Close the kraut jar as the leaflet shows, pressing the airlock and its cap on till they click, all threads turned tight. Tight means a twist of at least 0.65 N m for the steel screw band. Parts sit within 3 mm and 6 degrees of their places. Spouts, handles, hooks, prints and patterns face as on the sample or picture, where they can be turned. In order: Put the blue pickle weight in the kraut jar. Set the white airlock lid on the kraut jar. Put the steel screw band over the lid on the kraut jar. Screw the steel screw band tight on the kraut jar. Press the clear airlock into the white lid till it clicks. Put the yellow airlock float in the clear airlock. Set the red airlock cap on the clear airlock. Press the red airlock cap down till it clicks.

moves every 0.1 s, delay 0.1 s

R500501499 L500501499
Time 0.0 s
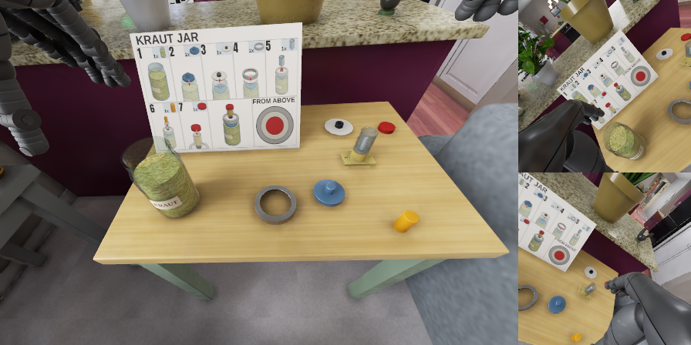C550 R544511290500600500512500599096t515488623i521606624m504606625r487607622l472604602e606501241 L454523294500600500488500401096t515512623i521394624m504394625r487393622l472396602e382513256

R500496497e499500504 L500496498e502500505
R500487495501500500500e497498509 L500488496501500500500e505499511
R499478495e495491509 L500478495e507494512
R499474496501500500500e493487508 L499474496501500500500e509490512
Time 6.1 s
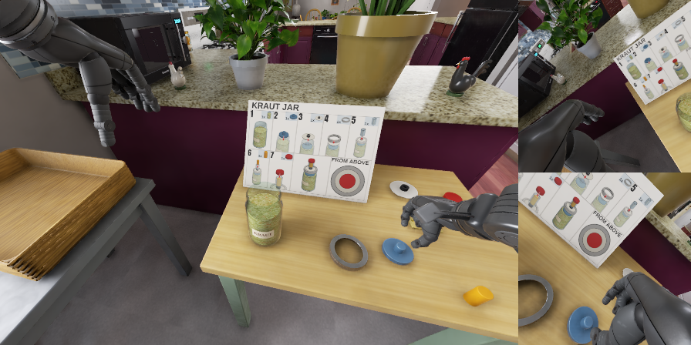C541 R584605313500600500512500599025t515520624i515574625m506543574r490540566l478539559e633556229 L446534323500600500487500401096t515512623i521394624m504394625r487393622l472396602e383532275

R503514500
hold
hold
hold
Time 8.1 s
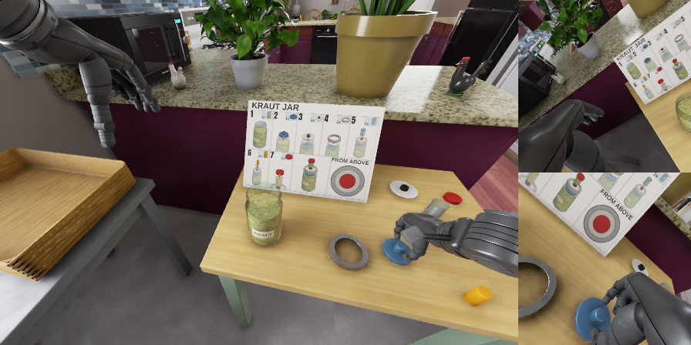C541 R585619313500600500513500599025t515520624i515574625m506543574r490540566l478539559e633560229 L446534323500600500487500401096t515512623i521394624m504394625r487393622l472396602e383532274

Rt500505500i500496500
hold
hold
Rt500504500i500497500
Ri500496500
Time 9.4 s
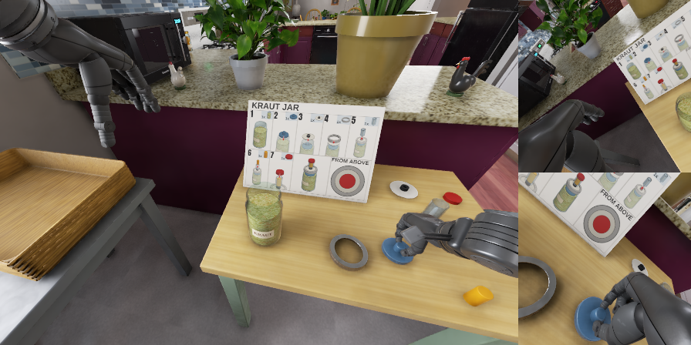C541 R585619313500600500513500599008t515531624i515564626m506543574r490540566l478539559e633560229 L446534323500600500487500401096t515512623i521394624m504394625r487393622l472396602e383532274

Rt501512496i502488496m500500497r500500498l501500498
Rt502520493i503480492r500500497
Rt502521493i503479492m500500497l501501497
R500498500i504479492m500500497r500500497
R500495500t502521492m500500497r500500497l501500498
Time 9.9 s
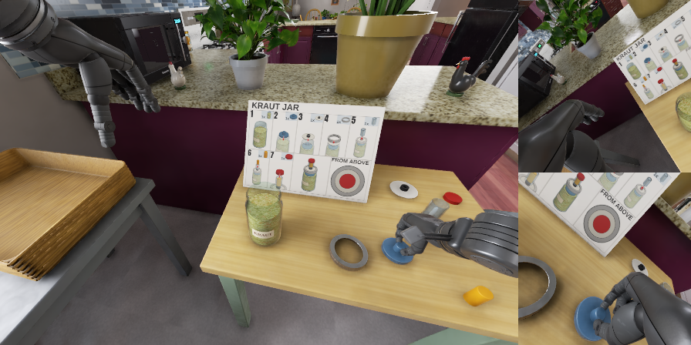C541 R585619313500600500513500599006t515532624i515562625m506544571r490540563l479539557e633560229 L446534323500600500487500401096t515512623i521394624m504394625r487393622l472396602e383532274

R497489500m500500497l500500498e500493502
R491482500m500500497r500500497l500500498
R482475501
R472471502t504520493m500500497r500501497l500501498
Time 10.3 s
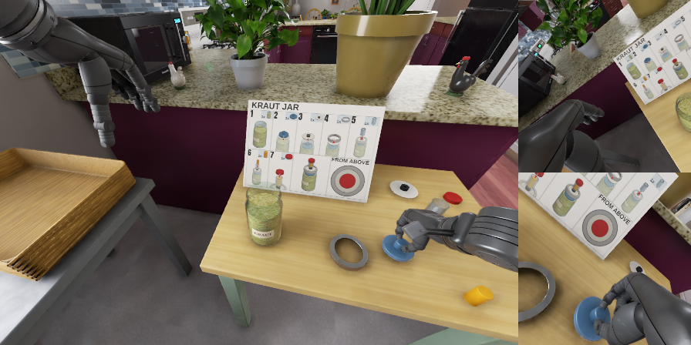C541 R583613313500600500513500599005t514533623i517562625m506544567r490540560l479540554e633557231 L446534323500600500487500401096t515512623i521394624m504394625r487393622l472396602e383532274

R465470504
R460469507m500500497r500501498l500501498
R458470509
R457471510
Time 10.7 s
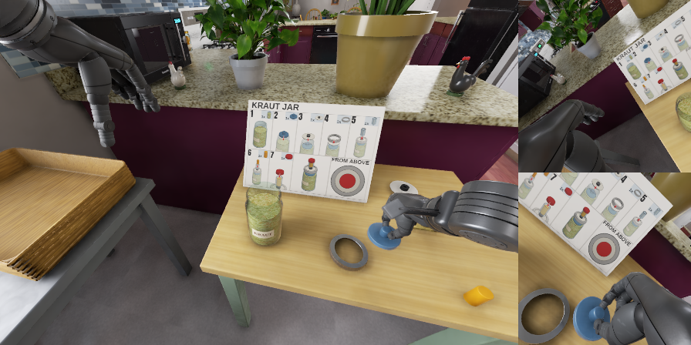C541 R568600316500600500513500599005t515533624i517562625m506544564r490541557l478541552e627554246 L446534323500600500487500401096t515512623i521394624m504394625r487393622l472396602e383532274

R456471511m500501499r500501499l500501499e475483542
R456471511e472480540
R455471511
R456472510t504520493r499501499
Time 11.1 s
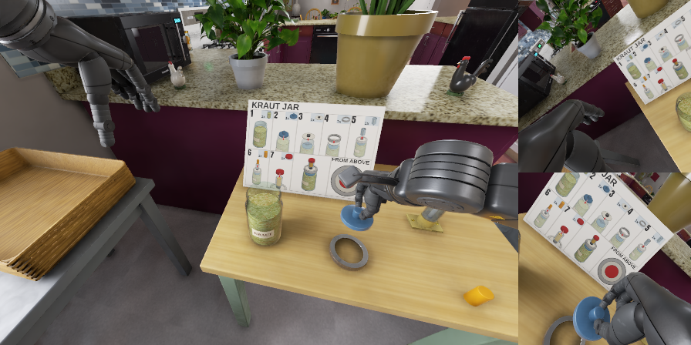C541 R549587320500600500513500599006t515533624i517562625m506545563r490542556l478542551e615546263 L446534323500600500487500401096t515512623i521394624m504394625r487393622l472396602e383532274

R455472511
R455473511
R455475510
R454477509
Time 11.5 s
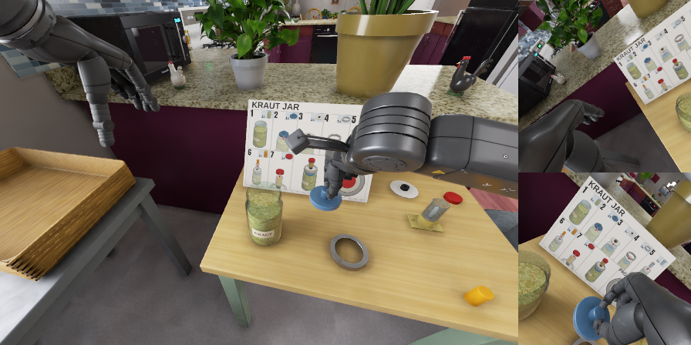C541 R530576325500600500513500599006t515533624i517562625m506545563r489543556l478542551e599539276 L446534323500600500487500401096t515512623i521394624m504394625r487393622l472396602e384532274

R452481509
R453487507
R457495504
R463504502t505520493r500501500
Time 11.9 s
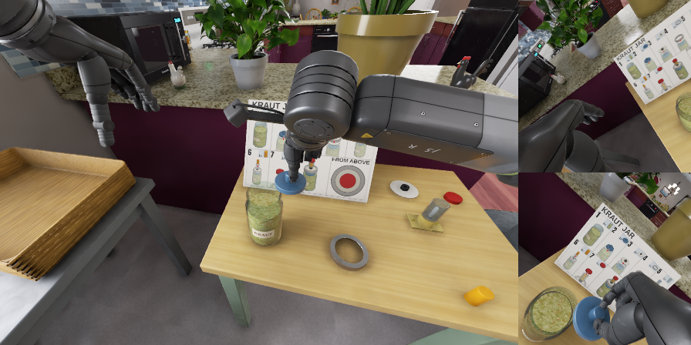C541 R510569329500600499513501599006t515533624i517562625m506545563r489543556l478542551e580533284 L446534323500600500487500401096t515512623i521394624m504394625r487393622l472396602e384532274

R473510500
R483512499
R491510499
hold
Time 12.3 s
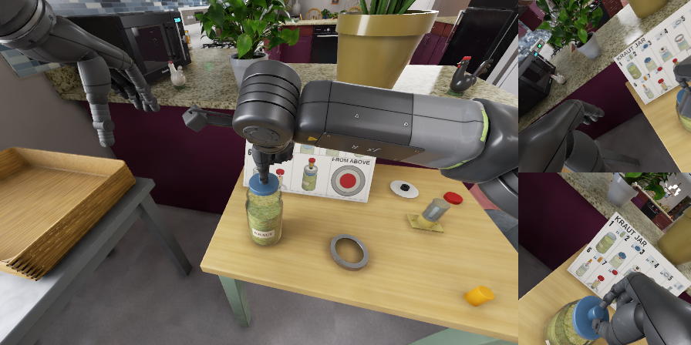C541 R499572329500600500513500599006t518533624i517562625m506545563r490543556l478542551e573535286 L446534323500600500487500401096t515512623i521394624m504394625r487393622l472396602e384532274

hold
hold
hold
R504504497t500520492
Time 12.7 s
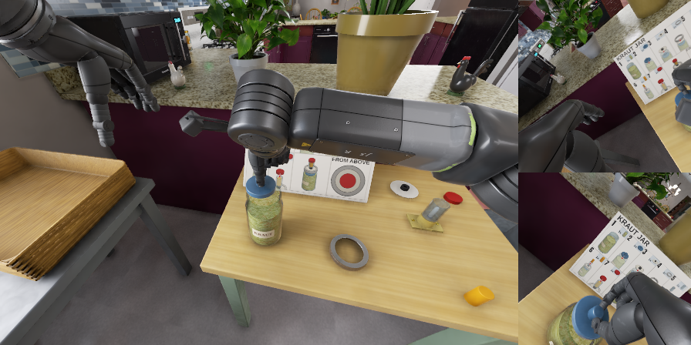C541 R499573329500600500513500599006t519533624i517562625m506545563r490543556l478542551e573535286 L446534323500600500487500401096t515512623i521394624m504394625r487393622l472396602e384532274

R506510495
R506516496501500500500
R502520498
R500522499
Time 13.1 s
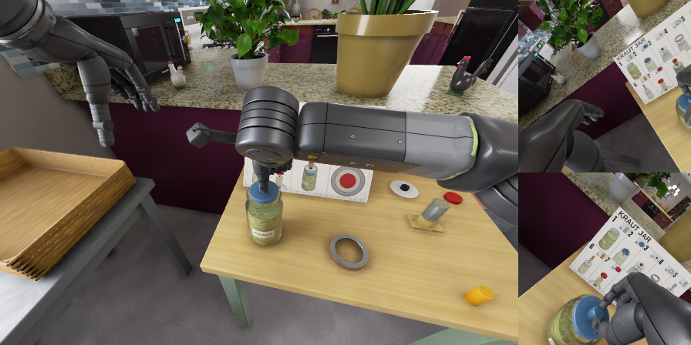C541 R501579328500600501513499599006t518533624i517562625m506545563r490543556l478542551e575538286 L446534323500600500487500401096t515512623i521394624m504394625r487393622l472396602e384532274

R500521499
R501516499
R501512499
R501508499
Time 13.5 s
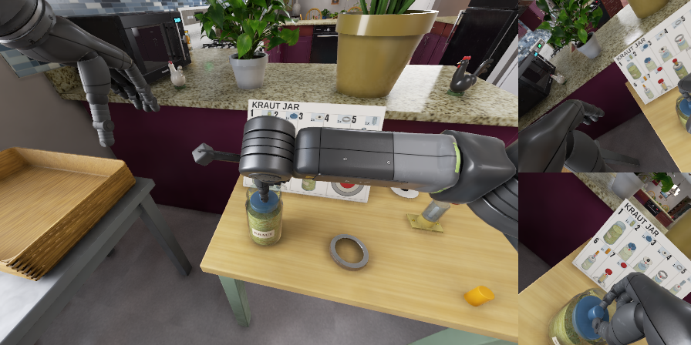C541 R501586328500600501513499599006t518533624i517562625m506545563r490543556l478542551e575542287 L446534323500600500487500401096t515512623i521394624m504394625r487393622l472396602e384532274

R501505499t500515495i501484494
R501502499t500505499i500495499
R500500499t500499500i500501500
R500496499t500499500
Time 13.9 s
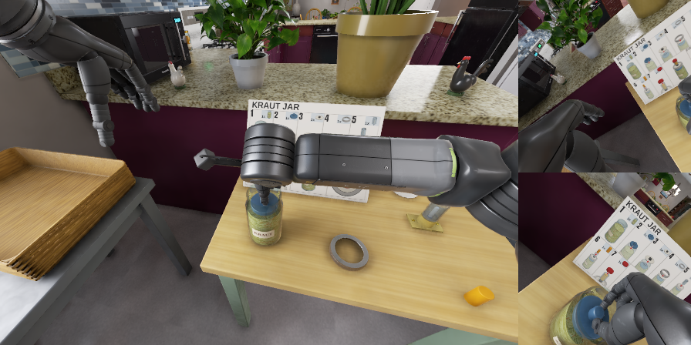C541 R501587328500600501513499599007t518532624i516562625m507545563r490543556l478542551e575542287 L446534323500600500487500401096t515512623i521394624m504394625r487393622l472396602e384532274

R500491499i501501500
R501483499
R502478499t500496500i500503500m500499502r500499502l500499501
R512482502t499490500i499510500m500499506r500498503l500499502
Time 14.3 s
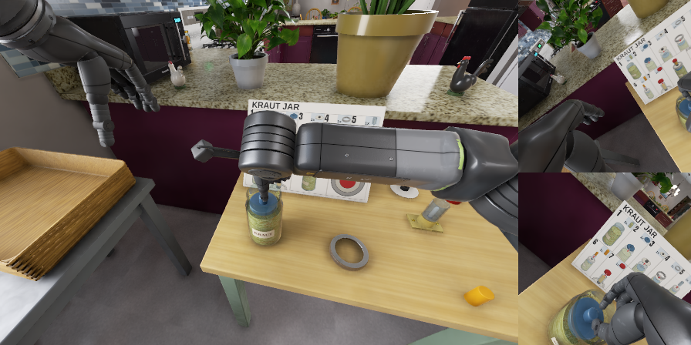C541 R501581328500600501513499599009t518531624i517564625m507545563r490543556l478542551e575539287 L446534323500600500487500401096t515512623i521394624m504394625r487393622l472396602e384532274

R524490506500501500500t498489500i498510500m500498507r500498507l501498505
R537497509500502500500m500499507r500500505l501499503
R545501511500503500500t499496500i499503500m500500506r500499503l501498505
R551504513500504500500r500500502l501499504
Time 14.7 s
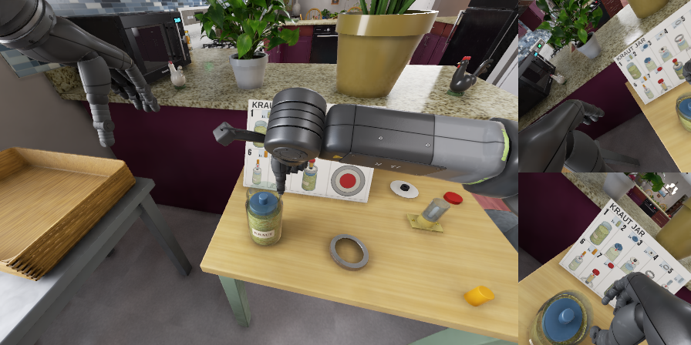C541 R515578332500600501516499599023t516520624i515574625m507543572r490541562l478540556e586539283 L446534323500600500487500401096t515512623i521394624m504394625r487393622l472396602e384532274

R552506514500505500500r500500502l501499503
R553509514500505500500r500500502l500500502
R552511514500505500500r500500502l500500501
R552512514500505500500
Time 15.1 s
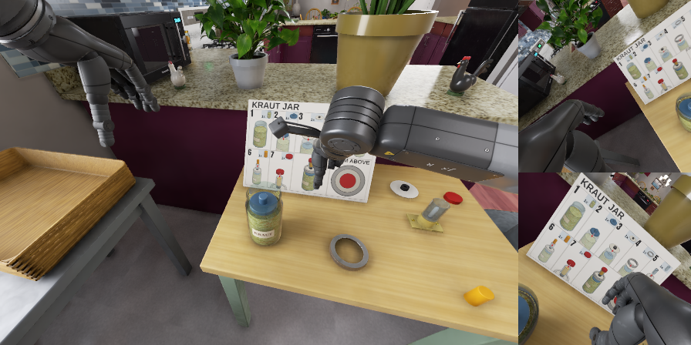C541 R537582339500600500523500597025t516519624i515574625m506543574r490541565l478539559e600542275 L446534323500600500487500401096t515512623i521394624m504394625r487393622l472396602e383532274

R551514514500505500500r500499501
R550516514500505500500
R550517515501506500500
R550518515501506500500m500500501
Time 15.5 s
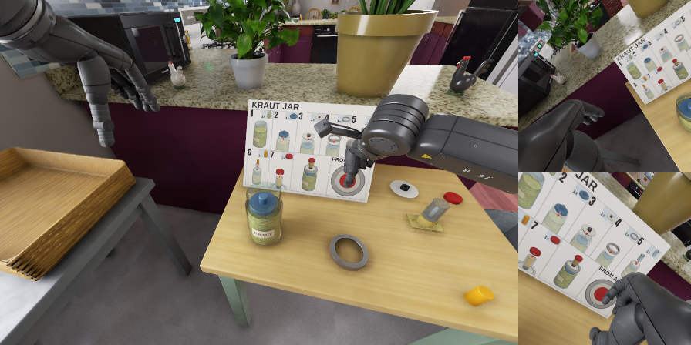C541 R558588345500600500530500595025t516519624i515574625m506543574r490540566l478539559e610547268 L446534323500600500487500401096t515512623i521394624m504394625r487393622l472396602e383532274

R550519515500505500500
R549519515500505500500
R549519516500505499500
R549520516501505499500
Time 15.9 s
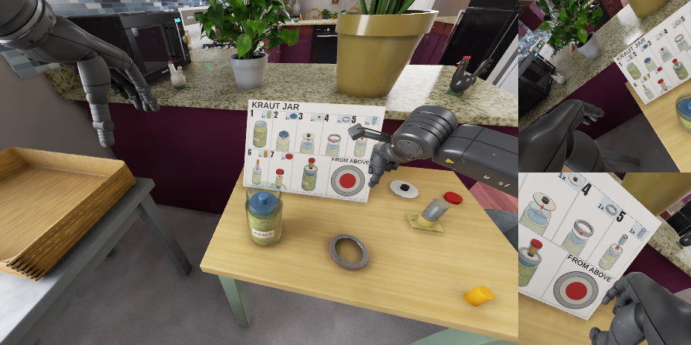C541 R579596352500600500537500593025t516519624i515574625m506543575r490540566l478539559e615552264 L446534323500600500487500401096t515512623i521394624m504394625r487393622l472396602e383532274

R549519517501505500500
R548518517500505500500
R547517518500505500500
R545518519501505500500
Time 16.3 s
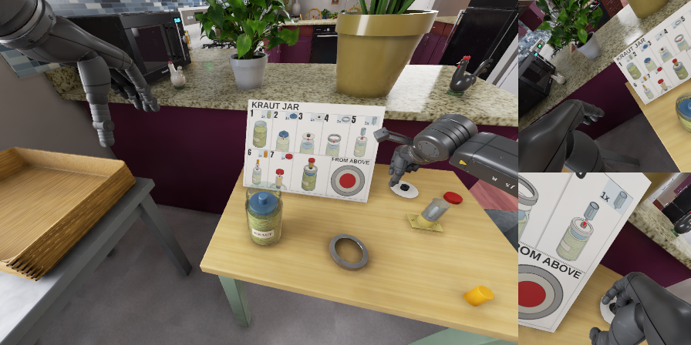C541 R600604360500600499544501590025t516519624i515574625m506543575r490540566l478539559e615555263 L446534323500600500487500401096t515512623i521394624m504394625r487393622l472396602e383532274

R542517518501504500500
R537516516501504499500
R531515513501503499500
R520514509
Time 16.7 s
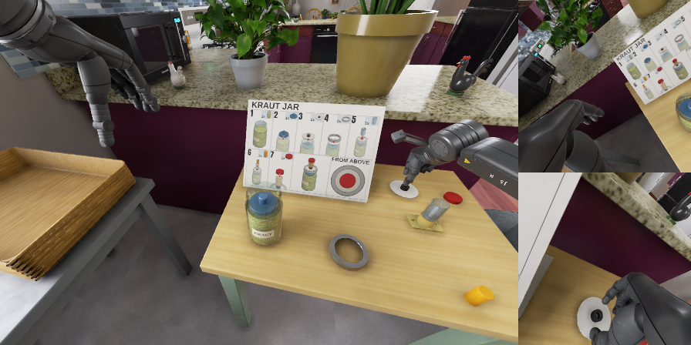C541 R616611368500600500549500587025t516519624i515574625m506543575r490540566l478539559e612559267 L446534323500600500487500401096t515512623i521394624m504394625r487393622l472396602e383532274

R512513505
R506507502
R502503500
R499500500
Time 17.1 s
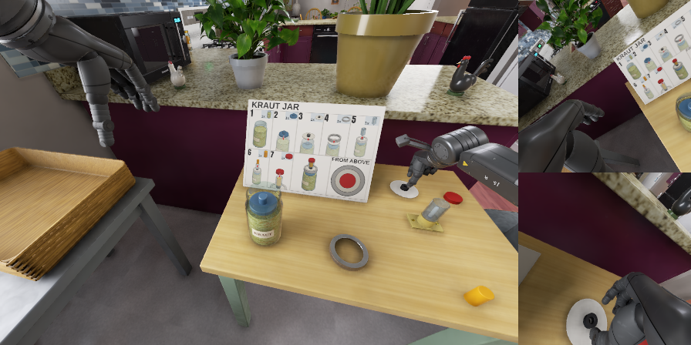C541 R620614369500600500549500587025t516519624i515574625m506543575r490540566l478539559e610561268 L446534323500600500487500401096t515512623i521394624m504394625r487393622l472396602e383532274

hold
hold
hold
R499507498500501500500
R499515497
